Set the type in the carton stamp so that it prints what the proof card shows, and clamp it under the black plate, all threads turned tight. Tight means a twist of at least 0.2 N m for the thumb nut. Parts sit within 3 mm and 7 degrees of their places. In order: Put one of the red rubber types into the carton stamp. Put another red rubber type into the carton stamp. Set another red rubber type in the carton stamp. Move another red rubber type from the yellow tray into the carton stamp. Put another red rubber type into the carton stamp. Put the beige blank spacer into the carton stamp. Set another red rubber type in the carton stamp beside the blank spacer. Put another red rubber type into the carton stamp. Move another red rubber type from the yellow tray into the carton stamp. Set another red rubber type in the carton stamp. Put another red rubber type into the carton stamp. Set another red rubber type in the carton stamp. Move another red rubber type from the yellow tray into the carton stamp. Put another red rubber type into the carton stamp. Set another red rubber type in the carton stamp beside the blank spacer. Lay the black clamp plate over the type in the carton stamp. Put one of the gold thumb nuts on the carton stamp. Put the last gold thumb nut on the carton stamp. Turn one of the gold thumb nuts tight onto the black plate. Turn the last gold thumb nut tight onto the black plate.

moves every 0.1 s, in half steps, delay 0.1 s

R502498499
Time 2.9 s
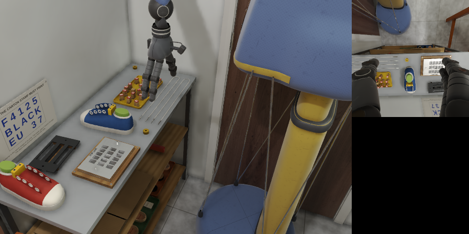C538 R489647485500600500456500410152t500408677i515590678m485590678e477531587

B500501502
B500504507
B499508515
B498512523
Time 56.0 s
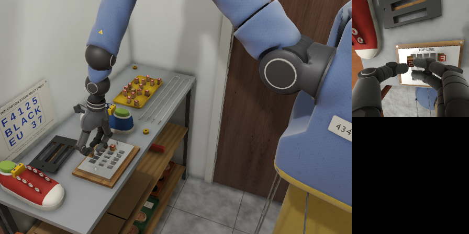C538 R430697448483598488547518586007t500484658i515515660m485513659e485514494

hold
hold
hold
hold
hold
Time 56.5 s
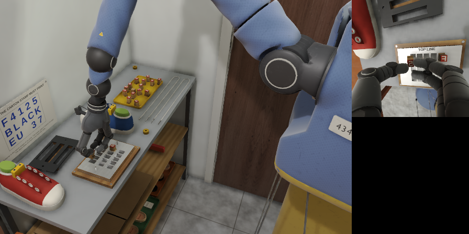C538 R430698448483598488547519586007t500485658i515515660m485513659e484516495

R503496503
hold
R505496502
hold
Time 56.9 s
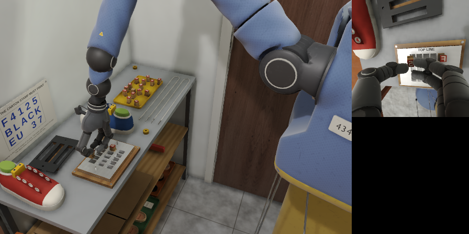C538 R430698448483598488547519586007t500485658i515515660m485513659e484516495

hold
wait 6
R502508499506502504500
R501518497512502508500
R501520497510502505500
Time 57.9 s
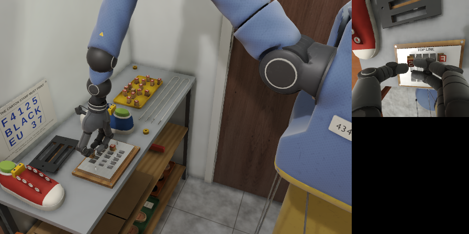C538 R430699448482598489547518586007t500485658i515515660m485513659e483517495

R502514499
R504508500
R507506502
R508504503
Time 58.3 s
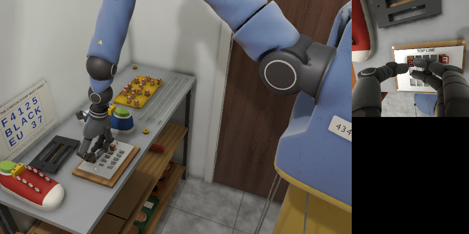C538 R430703448480598494548515587007t500485658i515515660m485513659e480520493

R505506502
R499506498505500492500
R496504495512500482500e467516459
R493504494517500478500t500501500i500497498
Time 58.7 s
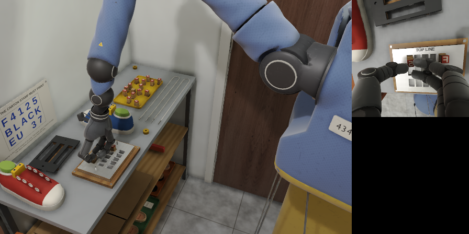C538 R430705448482598495548513587007t500485658i515515661m485513659e478521492

R493504492517500478500
R498502494511500485500
hold
Rt500502499
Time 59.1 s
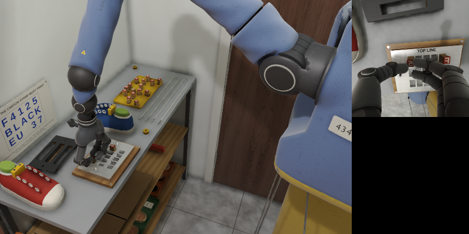C538 R429706448496600506549497587007t500484659i515515660m485513659e471523482

Rm500499500
Ri500498499
Rt500501500i500499500m500499500
Rt500499500i500501500m500501500
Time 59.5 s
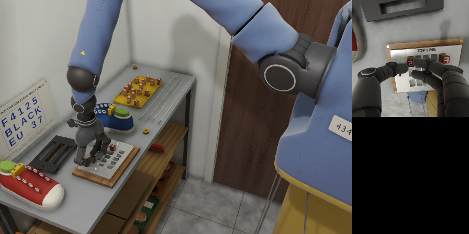C538 R429706447497600506548496587007t500484659i515515660m485513659e471524482

R503496501t500497500i500502500m500503500
Ri500503500m500504500
Ri500502500
R503494501t500498500i500502500m500503501
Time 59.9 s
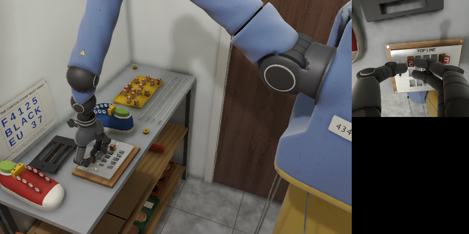C538 R429706448497600506548496587011t500482659i515516660m485515659e471523482

R503482501
R504464505
R508442521499504498500
R512424542497508499500
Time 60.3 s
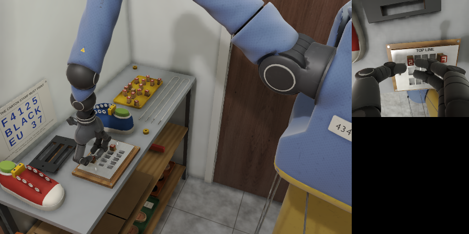C538 R429703448497600506548496587015t500480659i515518660m485517660e473521482

R518422575497512497500
R524430602496514495500e568448538
R528456622495518493500e557466542
R529478630495520493500
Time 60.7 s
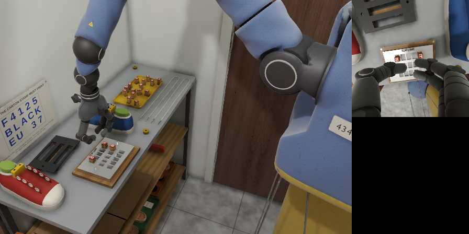C538 R433688462499600504555498583015t500480659i515518660m485517660e488508489

R531494630495520493500
R531498630496520495500
R531496632496520495500
R531496632496520495500
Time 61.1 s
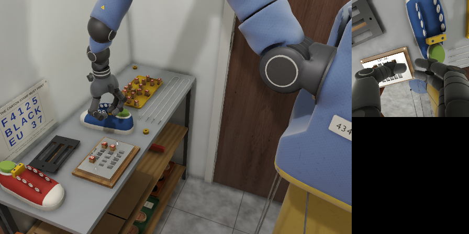C538 R439686490503600499567498574015t500480659i515518660m485517660e499505500

R531496632496520495500
R533498631494520496500
R531498632495520498500
R531498632495520498500
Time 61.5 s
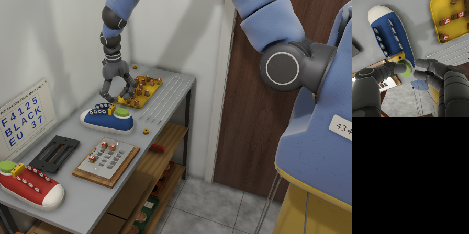C538 R445685514506600495576499565015t500480659i515518660m485517660e506506510

R531498630494520496500
R530498628494520496500
R528504618497518497500
R527514608497516499500
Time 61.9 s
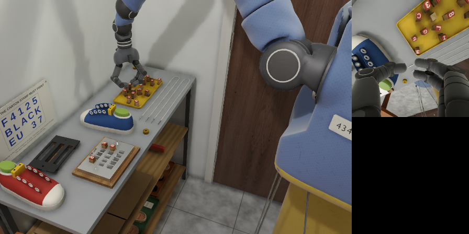C538 R452686545507599488586500551015t500480659i515518660m485517660e512510520

R522534590497514499500
R517552571497512499500
R512566549499508498500
R508566531500506500500
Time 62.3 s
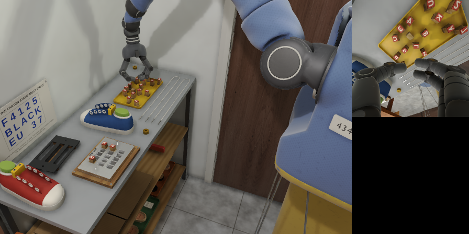C538 R457693566507598484591500542015t500480659i515518660m485517660e513520529

R505550513
R503528503
R504510499
hold
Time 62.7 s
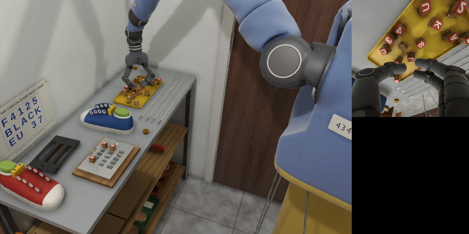C538 R458704570507598483592501540015t500480659i515518660m485517660e510529534

R501498497
hold
hold
hold
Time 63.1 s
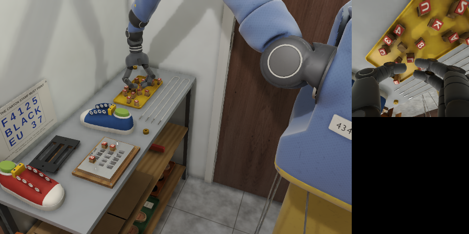C538 R458705570507598484592500540015t500480659i515518660m485517660e510529534

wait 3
R499496496
hold
R500498496
hold
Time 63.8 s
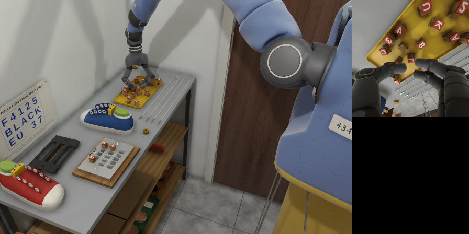C538 R458704570507598484592500540015t500480659i515518660m485517660e510529534

hold
R502506499500498500500
R504514499
R502518499500498500500
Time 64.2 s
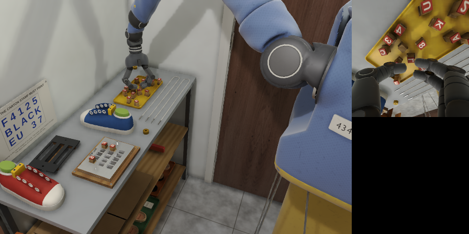C538 R458706570507598484592500540015t500480659i515518660m485517660e509529534

R499516498
R501510497
R502502499t500504500i500496500m500497500
R502498499t500504498i500498499m500498499
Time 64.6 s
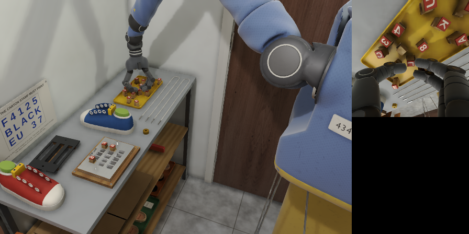C538 R458709570507598483591500541015t500480659i515518660m485517660e508532535

Rt500507497i500496498m500496498
Rt500506497i500496498m500496498
R499494498t500505498
R502482499
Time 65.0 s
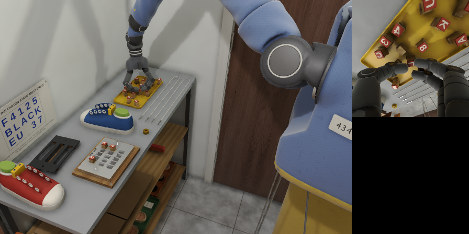C538 R458709570507598484591500541009t500484658i515517660m485513658e508532535

R501464497i500494498m500499500
R500438496i500495498e516472492
R501422487500502500500t500503498m500500501e523460487
R499414464501508502500t500503499e530450482
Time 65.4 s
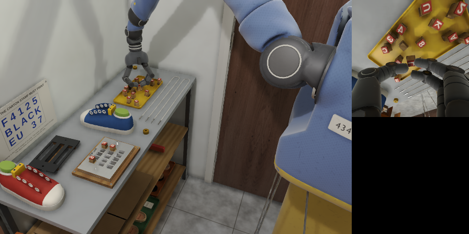C538 R458700570507598484591501541008t500484658i515517660m485512658e510527533

R492416435501514502500t500502499i500496498m500501501e534444478
R486424403501522504500
R484438380502528506500t500501500i500497499m500502501
R483460367502532506500
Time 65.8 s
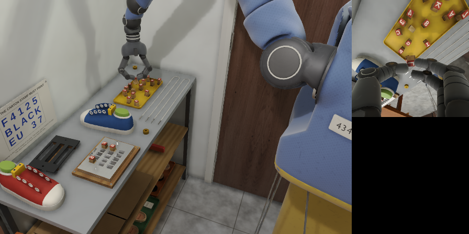C538 R456684554502599485596503529008t500484659i515517660m485512659e520513528

R484482363502532506500t500500499
R481496362504532505500i500498499
R482498363504532505500m500501500
R484496363504530505500
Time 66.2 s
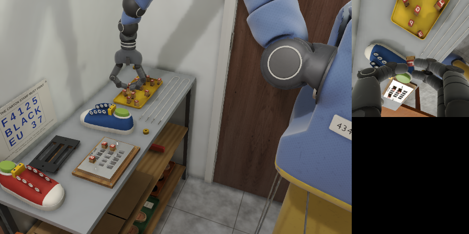C538 R451681525495599489600506505009t500483659i515516660m485514660e526506524

R484496363504530505500t500502500
R483496361503532503500t500502499i500498499m500499500
R482498363503532503500i500497499
R482498365504530505500t500502499
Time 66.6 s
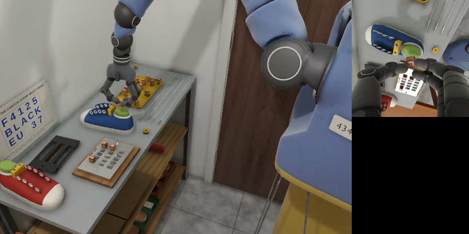C538 R447681496490599495598509482009t500484659i515516660m485514660e522505521

R485498371504528505500
R486498381505528502500i500498499
R488506395505524502500
R489524416503520503500
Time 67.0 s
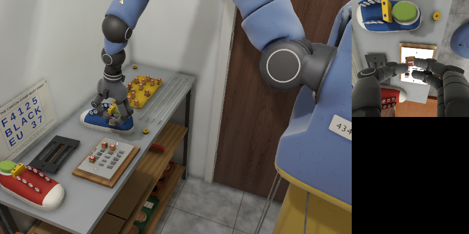C538 R443681470487599501592513463009t500484659i515516660m485513660e509508515

R492542435501514502500t500501500m500501500
R497556458500508500500
R500562477500506500500
R502552489
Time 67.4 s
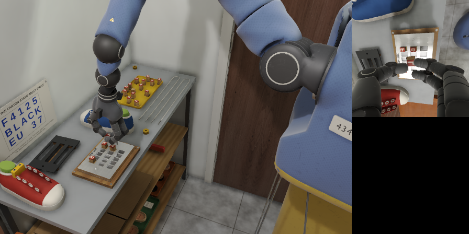C538 R441691458487599504588514454009t500484659i515516660m485514660e494518511

R502532495
R504510499
R504500500
hold
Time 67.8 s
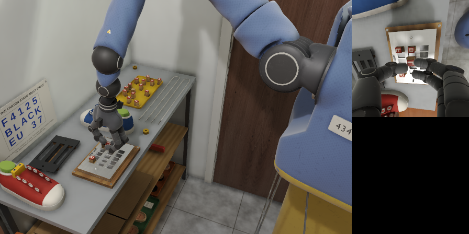C538 R441698457487599504587514453009t500484659i515516660m485514660e488525511

hold
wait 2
R503496501
R503496503
hold
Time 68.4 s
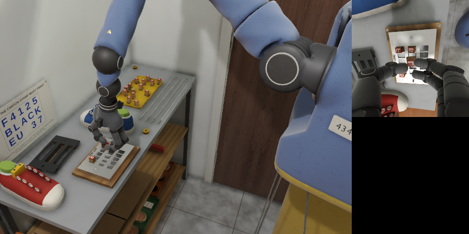C538 R441698457487599504587514453009t500484659i515516660m485514660e488525511

hold
R503496501503500501500
hold
hold
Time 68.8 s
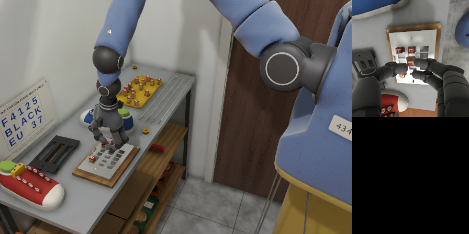C538 R441698458486599505587514454009t500484659i515516660m485514660e488525511

hold
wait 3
R501500497508504499500
R500500496518506495500
R500502496521508494500
